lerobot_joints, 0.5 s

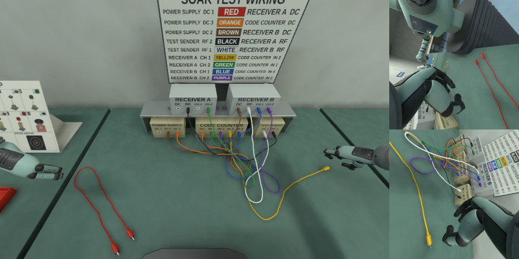R joints -12 71 21 109 102 -65 -29, 415 -480 109, 24 -24 -94, 70 71 0, 14, tips 14 21 90, 14 58 91, 5 36 63. L joints 35 125 -46 122 -37 66 34, 329 352 201, 32 -12 -94, 34 94 0, 8, tips 15 -24 91, 15 -54 92, 6 -36 62. Torso joints 230. Base. Head 0 39. Camera 150 0 554, 68 0 -73, 0 -100 0
{"right_j1.pos": -12.4, "right_j2.pos": 71.3, "right_j3.pos": 21.2, "right_j4.pos": 109.3, "right_j5.pos": 102.4, "right_j6.pos": -65.1, "right_j7.pos": -28.7, "right_grip.pos": 17, "right_thumb_x.pos": 14.2, "right_thumb_y.pos": 20.8, "right_thumb_z.pos": 90.1, "right_index_x.pos": 14.1, "right_index_y.pos": 58.3, "right_index_z.pos": 91.5, "right_middle_x.pos": 5.2, "right_middle_y.pos": 36.5, "right_middle_z.pos": 62.8, "left_j1.pos": 34.7, "left_j2.pos": 124.8, "left_j3.pos": -46.4, "left_j4.pos": 122.0, "left_j5.pos": -37.0, "left_j6.pos": 65.9, "left_j7.pos": 33.7, "left_grip.pos": 10, "left_thumb_x.pos": 15.1, "left_thumb_y.pos": -24.3, "left_thumb_z.pos": 90.5, "left_index_x.pos": 14.8, "left_index_y.pos": -54.5, "left_index_z.pos": 91.8, "left_middle_x.pos": 5.5, "left_middle_y.pos": -36.1, "left_middle_z.pos": 62.1, "t1.pos": 230.3, "forward.pos": 0.0, "left.pos": 0.0, "turn_left.pos": 0.0, "pan.pos": 0.0, "tilt.pos": 39.0}

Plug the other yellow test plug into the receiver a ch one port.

{"right_j1.pos": -6.8, "right_j2.pos": 70.1, "right_j3.pos": 12.8, "right_j4.pos": 105.2, "right_j5.pos": 81.1, "right_j6.pos": -60.2, "right_j7.pos": -5.8, "right_grip.pos": 18, "right_thumb_x.pos": 14.2, "right_thumb_y.pos": 20.6, "right_thumb_z.pos": 90.1, "right_index_x.pos": 13.7, "right_index_y.pos": 58.3, "right_index_z.pos": 91.4, "right_middle_x.pos": 5.2, "right_middle_y.pos": 36.4, "right_middle_z.pos": 62.9, "left_j1.pos": 34.7, "left_j2.pos": 124.8, "left_j3.pos": -46.4, "left_j4.pos": 122.0, "left_j5.pos": -37.0, "left_j6.pos": 65.9, "left_j7.pos": 33.7, "left_grip.pos": 10, "left_thumb_x.pos": 15.3, "left_thumb_y.pos": -24.3, "left_thumb_z.pos": 89.9, "left_index_x.pos": 14.7, "left_index_y.pos": -53.8, "left_index_z.pos": 91.0, "left_middle_x.pos": 5.5, "left_middle_y.pos": -36.2, "left_middle_z.pos": 62.2, "t1.pos": 230.3, "forward.pos": 0.0, "left.pos": 0.1, "turn_left.pos": 0.0, "pan.pos": 0.0, "tilt.pos": 39.0}
